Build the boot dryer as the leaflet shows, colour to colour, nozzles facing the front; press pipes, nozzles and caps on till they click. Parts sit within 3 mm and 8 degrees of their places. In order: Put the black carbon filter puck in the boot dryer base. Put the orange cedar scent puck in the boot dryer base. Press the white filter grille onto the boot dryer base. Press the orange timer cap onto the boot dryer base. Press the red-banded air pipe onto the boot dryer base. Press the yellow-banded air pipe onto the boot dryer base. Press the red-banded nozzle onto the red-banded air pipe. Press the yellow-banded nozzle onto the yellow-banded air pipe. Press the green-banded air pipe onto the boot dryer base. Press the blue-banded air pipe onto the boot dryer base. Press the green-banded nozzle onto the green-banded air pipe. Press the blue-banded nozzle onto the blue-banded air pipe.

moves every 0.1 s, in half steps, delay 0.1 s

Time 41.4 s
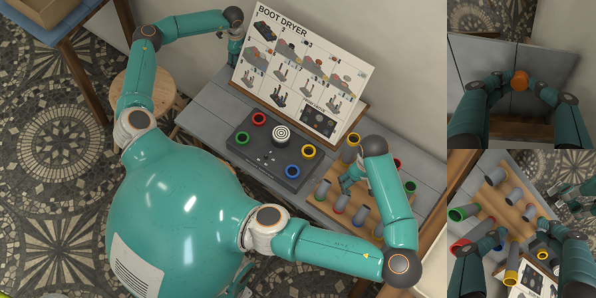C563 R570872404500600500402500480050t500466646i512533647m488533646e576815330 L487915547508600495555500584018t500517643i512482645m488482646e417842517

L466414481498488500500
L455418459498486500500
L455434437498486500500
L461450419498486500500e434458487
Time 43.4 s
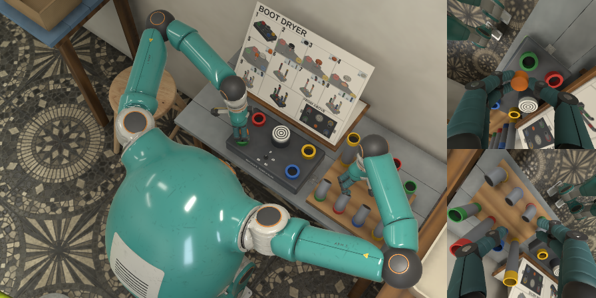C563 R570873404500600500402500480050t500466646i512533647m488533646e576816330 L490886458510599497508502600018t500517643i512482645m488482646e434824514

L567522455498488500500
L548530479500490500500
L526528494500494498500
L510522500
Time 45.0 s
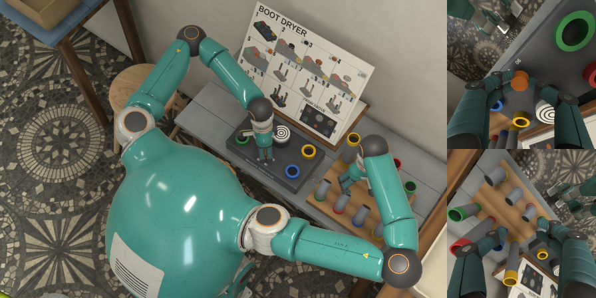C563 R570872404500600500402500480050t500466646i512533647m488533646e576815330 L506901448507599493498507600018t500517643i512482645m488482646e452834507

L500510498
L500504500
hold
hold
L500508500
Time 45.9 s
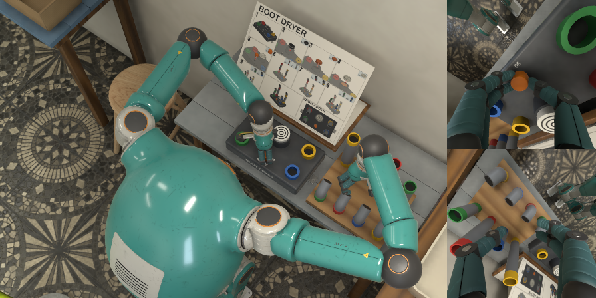C563 R570872404500600500402500480050t500466646i512533647m488533646e576815330 L506905448508599493498507600018t500517643i512482645m488482646e452837507

L498530500t500468482i500527488m500529487
L500530500
L500532500
hold
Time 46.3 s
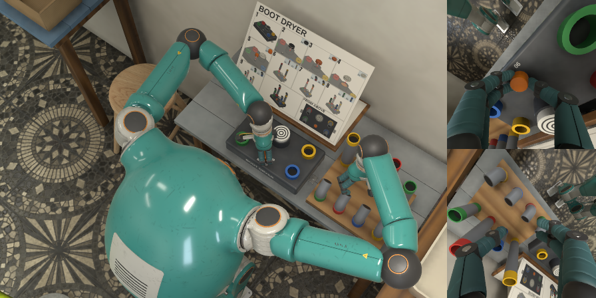C563 R570872404500600500402500480050t500466646i512533647m488533646e576815330 L506905448509599493498507600018t500516643i512481645m488481646e452837507

hold
L498516500
L500504500e504494498
L500500500
L500496500
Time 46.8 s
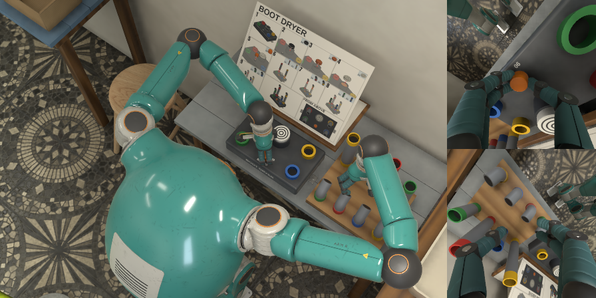C563 R570873404500600500402500480050t500466646i512533647m488533646e576815330 L506905448508599493498508600018t500516643i512481645m488481646e452837507

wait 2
Lt500475488i500522492m500523491
L500500500t500491497i500508498m500508498
Lt500501500i500499500m500499500
Lt500502500i500498500m500498500
Lt500503500i500497500m500497500
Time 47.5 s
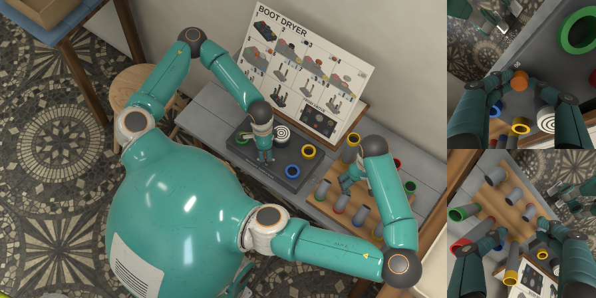C563 R570872404500600500402500480050t500466646i512533647m488533646e576815330 L506905448508599493498507600022t500518644i512479646m488479647e453836507

Lt500503500i500497500m500497500
Lt500509501i500493500m500492500
hold
Lt500506501m500496499
R502500502t500499500i500501500m500501500 L500498500t500505501i500497500m500497500
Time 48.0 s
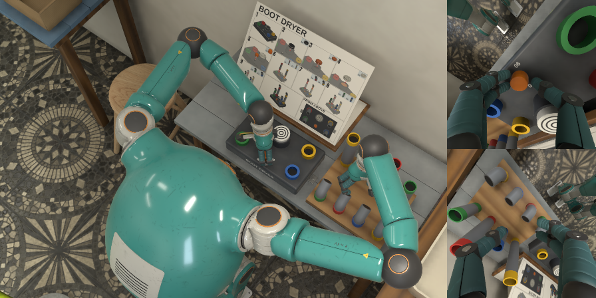C563 R570872404500600500402500480050t500466646i512533647m488533646e576815330 L506905448508599493498507600037t500526644i512473646m488472647e453836507

R518492512 L498482500t500507501i500495500m500496500
R536482521 L496466504i500496500
R561472535 L488458514502500502500t500503500
R577464547e519504550 L476458528
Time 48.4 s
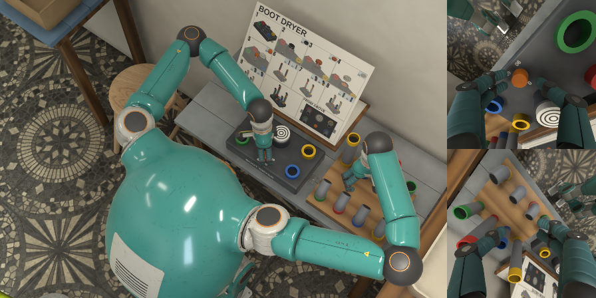C563 R574871407500600500402500480051t500465646i512534647m488533646e577816332 L505901448508599493498507600048t500533645i512468646m488468647e452834508

R585462551e519500562 L461462551502500502500m500499500
R585464551 L447468567
R571476541 L439474575502500502500
R553490531 L437482579502500504500
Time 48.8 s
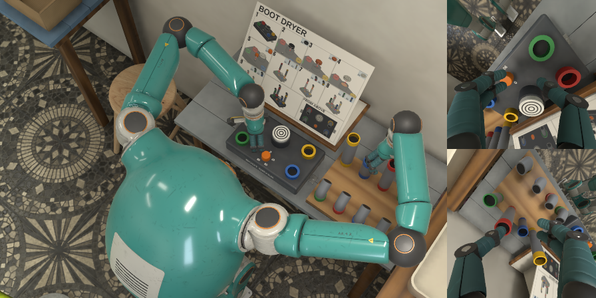C563 R591863417499600500402499480051t500465646i512534647m488533646e581817344 L498893458507600494498506600050t500534645i512467646m488467647e440828512

R530504517 L437486579502500504500e400480516
R510514506 L437488579502502504500
R502514500 L437488579504500504500
R500508500 L437490579504500504500
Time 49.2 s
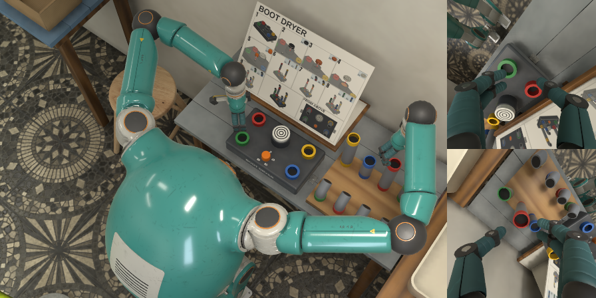C563 R599863421499600500402499480051t500465646i512534647m488533646e582818350 L484889475504600496498504600050t500534645i512467646m488467647e418824516

L437490579
L437492579502500502500
L437492579504500504500
L441492575
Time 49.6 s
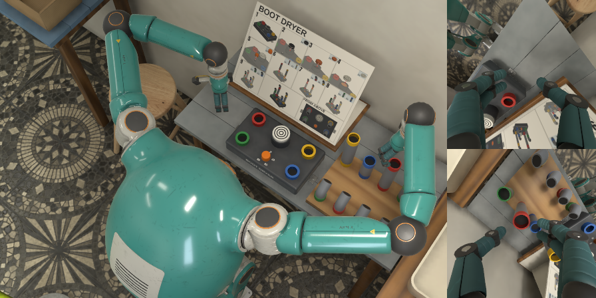C563 R599864421500600500402500480051t500465646i512534647m488533646e582818349 L470887492502600498498503600050t500534645i512467646m488467647e397822514

L451492565504500502500
L459494553e458486481
L471496539502500502500
L480498524
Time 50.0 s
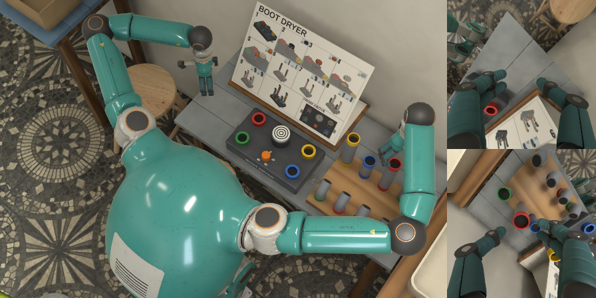C563 R599864421500600500402500480051t500465646i512534647m488533646e582818349 L458885506501600500498500600050t500534645i512467646m488467647e384820510

L490500512
hold
hold
hold
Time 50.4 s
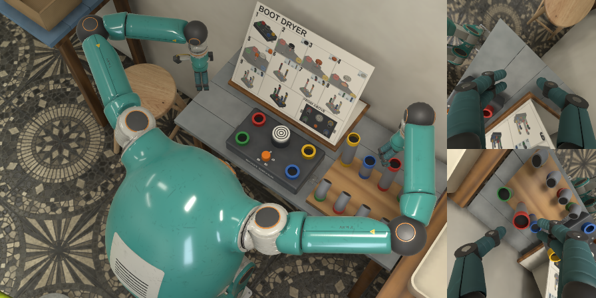C563 R599864421500600500402500480051t500465646i512534647m488533646e582818349 L456885509500600500498500600050t500534645i512467646m488467647e381819508

hold
R500520500
R500540500
R500556500
R500560500500500498500t500504500i500495500m500496500
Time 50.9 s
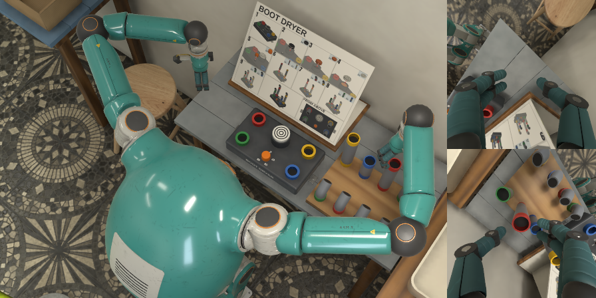C563 R599868421500600500402500480051t500465646i512534647m488533646e582819349 L456885509500600500498500600050t500534645i512467646m488467647e382819508

R500550500t500512500i500488500m500488500
R500534500t500512500i500488500
R500516500t500511500i500489500m500489500
Rt500509497i500493498m500494498
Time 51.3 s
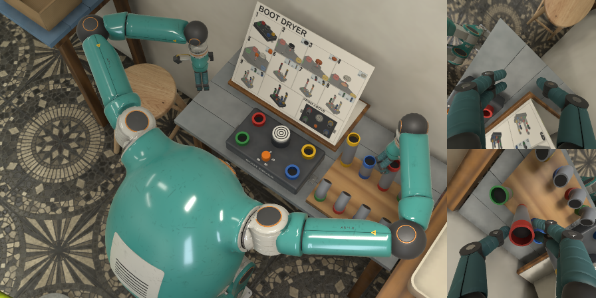C563 R599878421501600500402501480033t500474646i512525647m488525646e583822348 L456885509500600500498500600050t500534645i512467646m488467647e382819508

Rt500523490i500484493m500484494
Rt500535481i500474488m500474489
R500502500t500536480i500472487m500472488
Rt500536480i500470487m500470487
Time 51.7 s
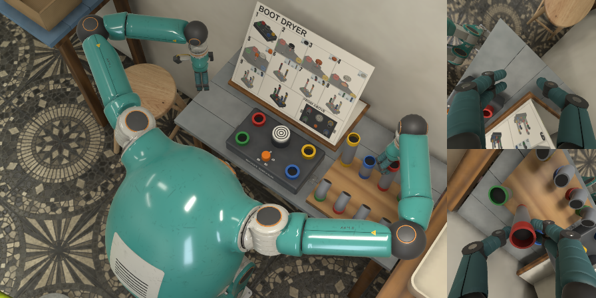C563 R599879421501600500402501480028t500478645i512522646m488523646e583823348 L456885509500600500498500600050t500534645i512467646m488467647e382819508

Rt500535481
hold
R500496500
R500478500
R500454498
R488432490
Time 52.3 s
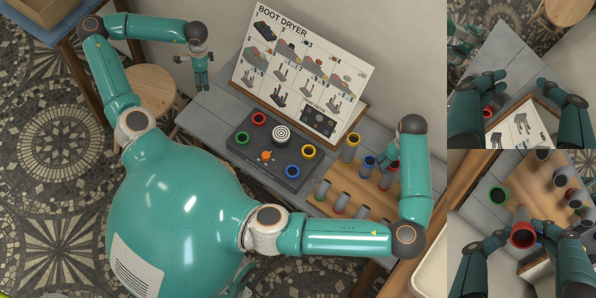C563 R599877421501600500402501480028t500478645i512522646m488523646e583822348 L456885509500600500498500600050t500534645i512467646m488467647e382819508

R472418484e492472490
R444424483498500502500e490468486
R418440485
R402458498
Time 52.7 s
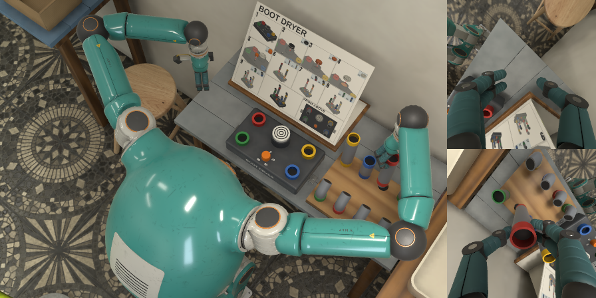C563 R592862418500600500402500480028t500478645i512522646m488523646e581817346 L456885509500600500498500600050t500534645i512467646m488467647e382819508

R394472510 L500502500
R392478522
R395482530
R397488536500502502500e503486562
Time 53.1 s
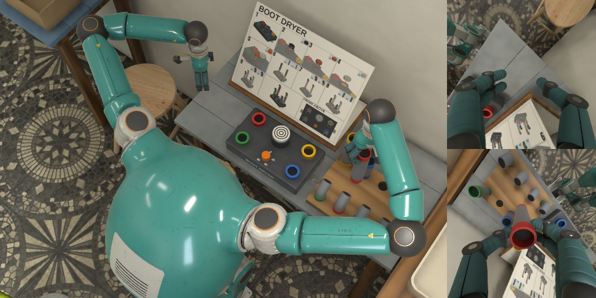C563 R570854420500600500402500480028t500478645i512522646m488523646e581814349 L456885509500600500498500600050t500534645i512467646m488467647e382819508

R397490542e501486574
R399492548500500504500e497486584
R401494554e490484596
R405494558e484486600
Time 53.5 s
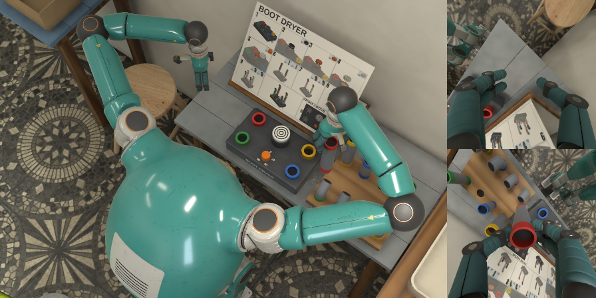C563 R548852429499600499402499481028t500478645i512522646m488523646e581811364 L456885509500600500498500600050t500534645i512467646m488467647e382819508

R407494562e476486602
R411494566e468486603
R413496570e460486601
R417500573e454488595
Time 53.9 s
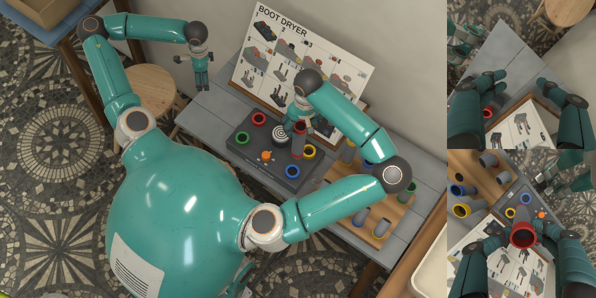C563 R528851442499600499402499481028t500478645i512522646m488523646e576808387 L456885509500600500498500600050t500534645i512467646m488467647e382819508

R421502577500500502500e446492593
R427502583e440492587
R434502589
R446510595
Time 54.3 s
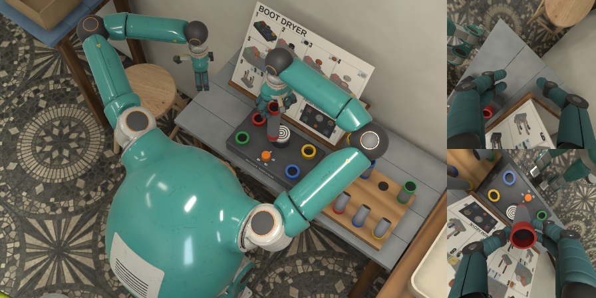C563 R511851459498600498402498481028t500478645i512522646m488523646e564805407 L456885509500600500498500600050t500534645i512467646m488467647e382819508

R460516595502500502500
R481524574
R499530548
R506528522
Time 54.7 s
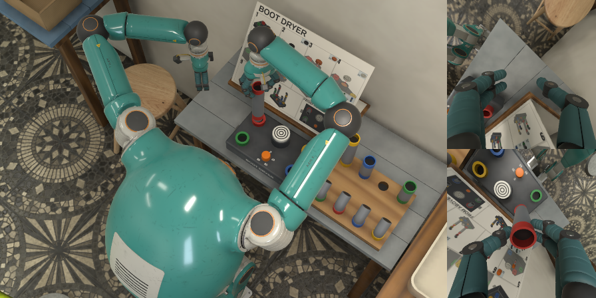C563 R501854477497600498402497481028t500478645i512522646m488523646e551808422 L456885509500600500498500600050t500534645i512467646m488467647e382819508

R504520506
R502512500
R500506500
hold
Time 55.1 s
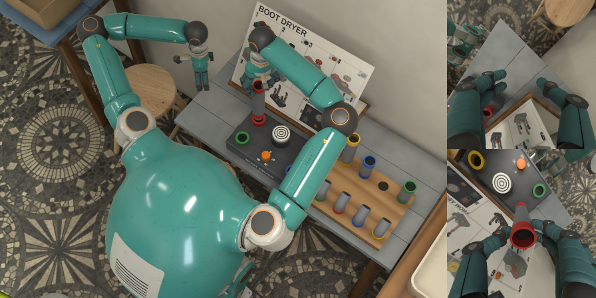C563 R502859480497600499402497481028t500478645i512522646m488523646e550811423 L456885509500600500498500600050t500534645i512467646m488467647e382819508

hold
hold
R498508500502500498500
R496516500
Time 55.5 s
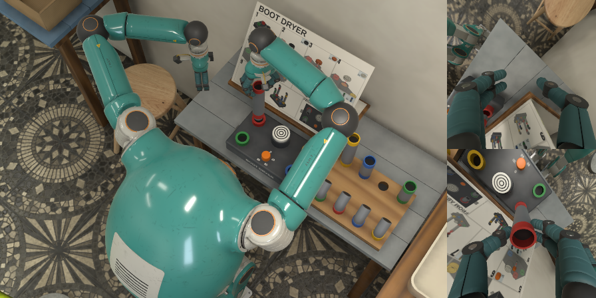C563 R502859480497600499402497481028t500478645i512522646m488523646e550811423 L456885509500600500498500600050t500534645i512467646m488467647e382819508

R498518498502500498500
R500516500e500498500
R500518500
R498522500
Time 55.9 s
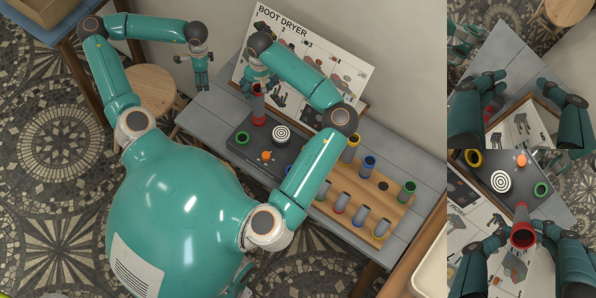C563 R502863480499600501402499481028t500478645i512522646m488523646e551812423 L456885509500600500498500600050t500534645i512467646m488467647e382819508

R500524500
R500522500
R500520500
R500526498
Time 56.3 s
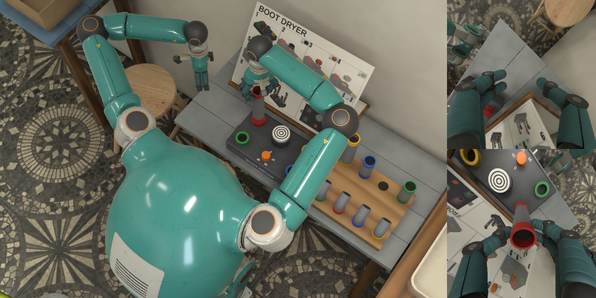C563 R502867480498600501402499481028t500478644i512522646m488523646e551814424 L456885509500600500498500600050t500534645i512467646m488467647e382819508

R502530500
R502534500
Ri500472488m500472489
hold
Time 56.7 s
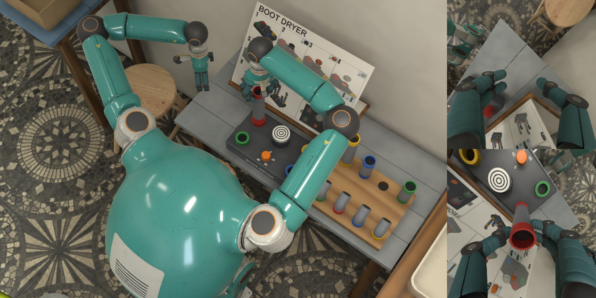C563 R502867480498600502402499481028t500477644i512521645m488522645e552814423 L456885509500600500498500600050t500534645i512467646m488467647e382819508

hold
R498518500
R498506500
R498500500
R498498500
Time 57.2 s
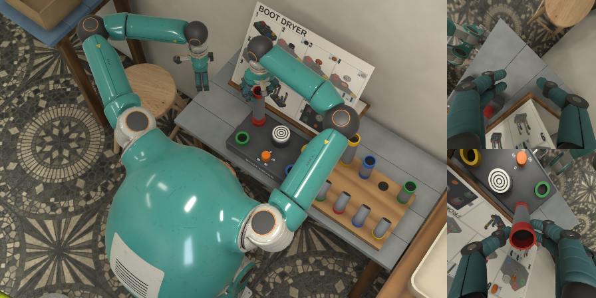C563 R502867480498600501402499481028t500477644i512522645m488522645e552814424 L456885509500600500498500600050t500534645i512467646m488467647e382820508

R498496500
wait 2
R498500500t500519492i500485495m500485495
Rt500501500i500499500m500499500
Rt500499500i500501500m500501500
Rt500498500i500503500m500503500
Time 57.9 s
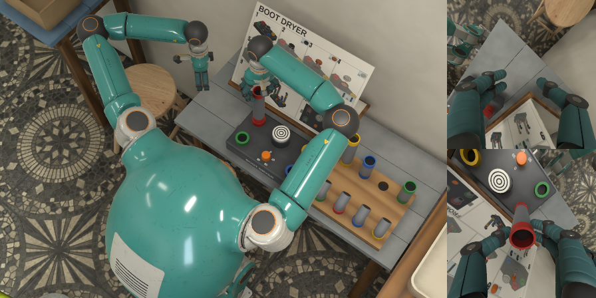C563 R502867480498600501402499481030t500476644i512522646m488523646e551814424 L456885509500600500498500600050t500534645i512467646m488467647e382819508

Rt500498500i500504500m500504500
Rt500494500i500508500m500508500
Rt500492500i500508500
Rt500494501
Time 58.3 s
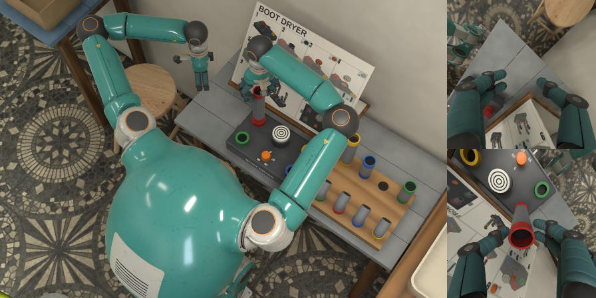C563 R502867480499600501402499481042t500470645i512529646m488529646e551814424 L456885509500600500498500600050t500534645i512467646m488467647e382819508

R500498500t500496501i500504501m500503501
R500482500
R500462500m500502500
R504450498m500501500
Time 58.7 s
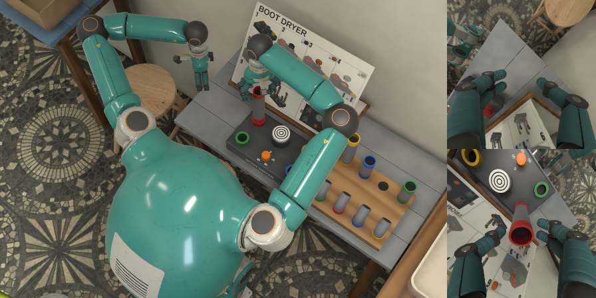C563 R501864480498600501402499481052t500465646i512534647m488533647e551814424 L456885509500600500498500600050t500534645i512467646m488467647e382819508

R510450494e498472490
R532460483e516476478
R555474471e539488461
R577490459498500498500e555498447
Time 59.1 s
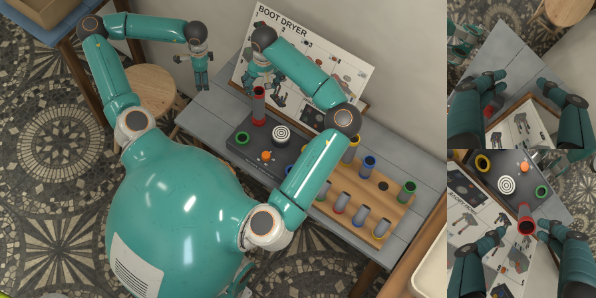C563 R506855478499600501402499481052t500465646i512534647m488534647e552808421 L456885509500600500498500600050t500534645i512467646m488467647e382819508

R589494452
R591502450
R591504450
R591508452e551510429
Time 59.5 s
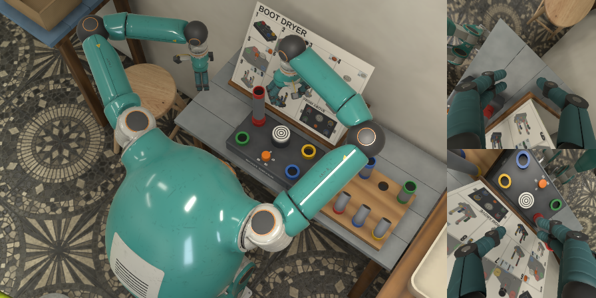C563 R525854468499600500402499481052t500465646i512534647m488534647e564809408 L456885509500600500498500600050t500534645i512467646m488467647e382819508

R591510452e545508427
R591510450e539510429
R591512450e535514429
R591512452500498498500e531514427
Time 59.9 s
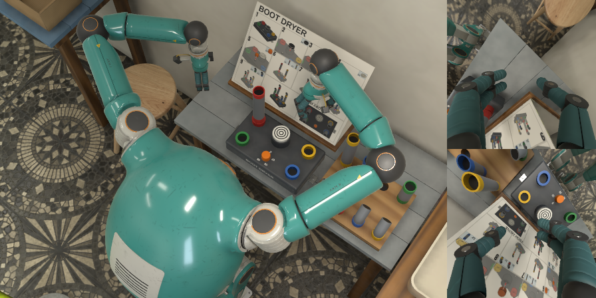C563 R545856457499600500402499481052t500465646i512534647m488534647e575811392 L456885509500600500498500600050t500534645i512467646m488467647e382819508

R589516452e525514432
R585516454e519510436
R579520459
R561518467
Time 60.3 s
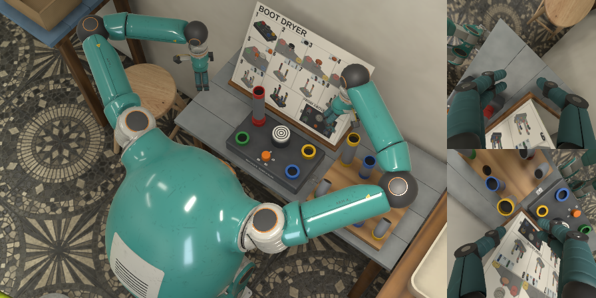C563 R564859447500600500402500480052t500465646i512534647m488534647e581814377 L456885509500600500498500600050t500534645i512467646m488467647e382819508

R542518477
R522516490
R508514498
R500510500
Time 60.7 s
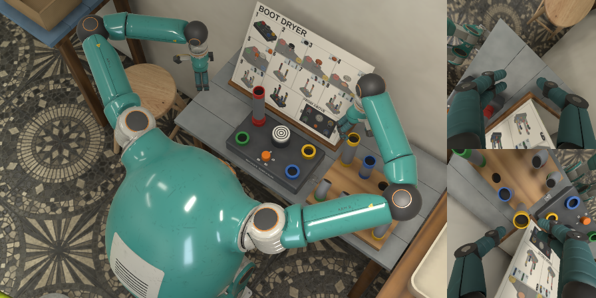C563 R572863443500600500402500480052t500465646i512534647m488534647e582817370 L456885509500600500498500600050t500534645i512467646m488467647e382819508

R498506500
hold
hold
hold
R500520500
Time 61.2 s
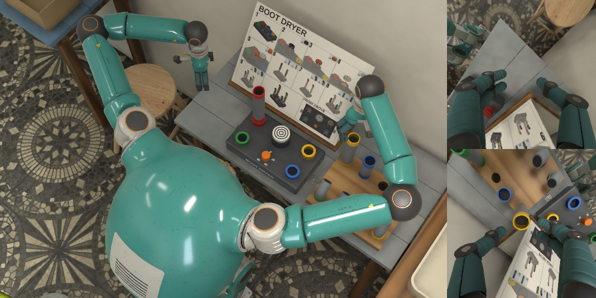C563 R571864443500600500402500480052t500465646i512534647m488534647e582817370 L456885509500600500498500600050t500534645i512467646m488467647e382819508

R500540502
R500556500
R500558500t500504500i500495500m500496500
R500548500t500512500i500487500m500488500
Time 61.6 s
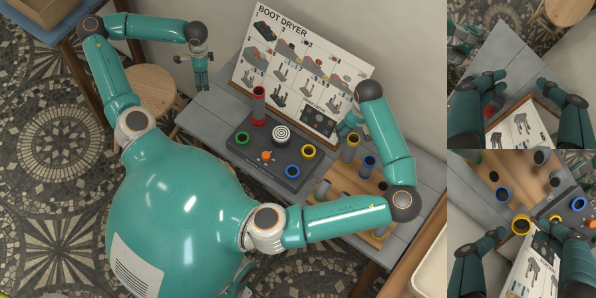C563 R572871443500600500402500480052t500465646i512534647m488534647e583820370 L456885509500600500498500600050t500534645i512467646m488467647e382819508

R500532500t500512500i500487500m500488500
Rt500511500i500489500m500488500e500498502
R500504500t500509497i500493498m500493498
Rt500523490i500484493m500484494
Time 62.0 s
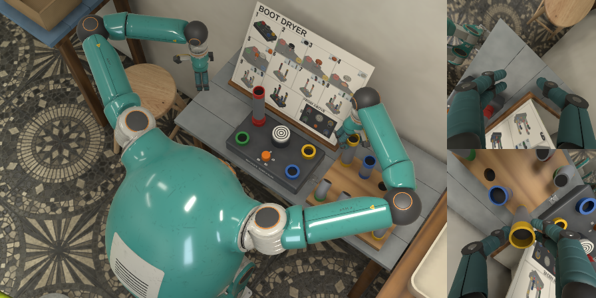C563 R572879443500600500402500480032t500475646i512523647m488524647e584823369 L456885509500600500498500600050t500534645i512467646m488467647e382819508

Rt500535481i500474488m500474488
Rt500536480i500472487m500472487
Rt500536480i500470487m500470487
Rt500535481
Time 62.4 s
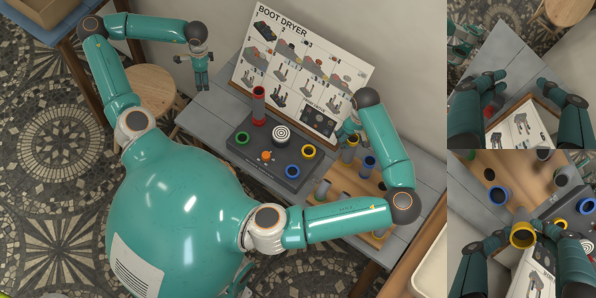C563 R572879443500600500402500480028t500478645i512522646m488523646e584823369 L456885509500600500498500600050t500534645i512467646m488467647e382819508

hold
R500496500
R500480500
R500456500
R494428502498502502500
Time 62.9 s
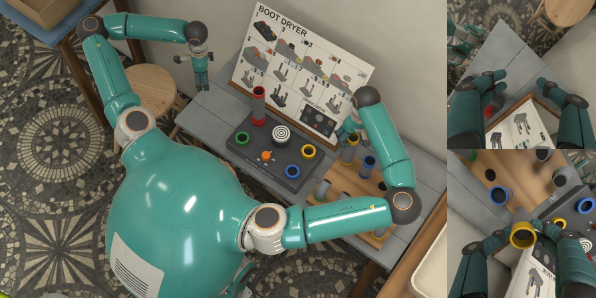C563 R572876443500600500402500480028t500478644i512522646m488523646e584822369 L456885509500600500498500600050t500534645i512467646m488467647e382819508

R484408504e490460512 Le502500500
R464406507e486456522
R442418511e486464528
R420442515500500502500e485470538
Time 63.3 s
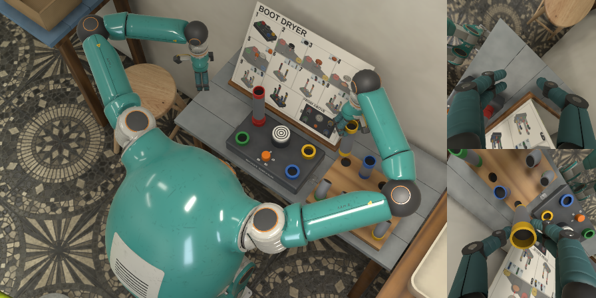C563 R566857444499600500402499481028t500478644i512522646m488523646e582815372 L456885509500600500498500600050t500534645i512467646m488467647e382819508

R406464518
R404490518498500502500
R410506518
R438526511500500504500
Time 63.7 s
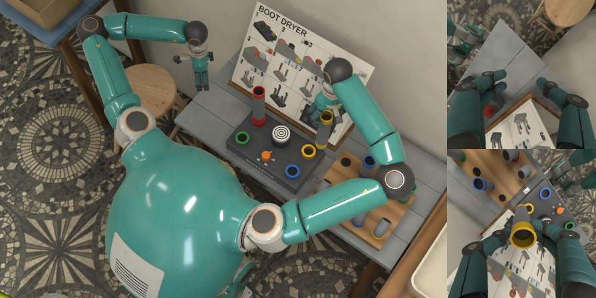C563 R547851448498600499402498481028t500478644i512522646m488523646e578810381 L456885509500600500498500600050t500534645i512467646m488467647e382819508

R470534505
R490532502
R498522500
R500512500
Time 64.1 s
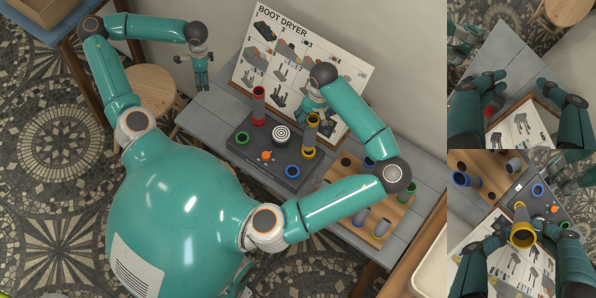C563 R540858449497600499402497481028t500478644i512522646m488523646e578812385 L456885509500600500498500600050t500534645i512467646m488467647e382819508

R500506500
hold
hold
hold
R504508498500500498500
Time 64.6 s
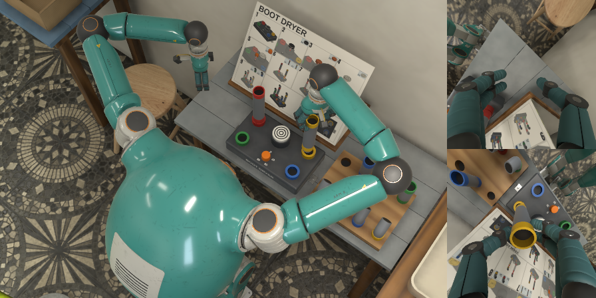C563 R540859449497600499402497481028t500478644i512522646m488523646e578813385 L456885509500600500498500600050t500534645i512467646m488467647e382819508

R506516498
R504518498502500498500
R500518500e502502496
R500520500e502504498
